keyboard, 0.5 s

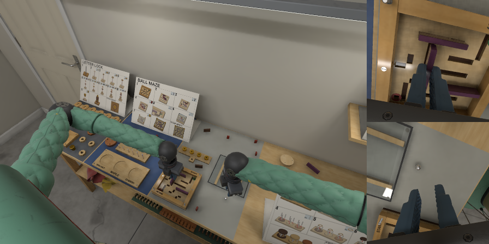R 166 847 389, 0 100 0, 12 0 -99, 21. L -83 937 508, 6 100 -4, 88 -7 -46, 7. Base. Camera 989, -3 73 69, 100 4 0

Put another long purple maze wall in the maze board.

L> f10 w1 x7
